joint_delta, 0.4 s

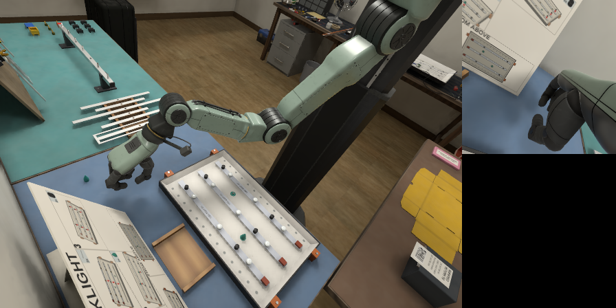R joints 29 28 82 11 -72 -16, 700 -281 851, 5 -1 -100, 97 -23 5, 9, tips 22 36 128, 24 76 130, 8 52 89, -13 48 79. Torso joints 622. Base. Camera 917 105 1469, -63 -32 -70, -63 74 23

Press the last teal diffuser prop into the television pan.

R501567384380566673501t500500500i500499500m500500500r500500500 B500500500
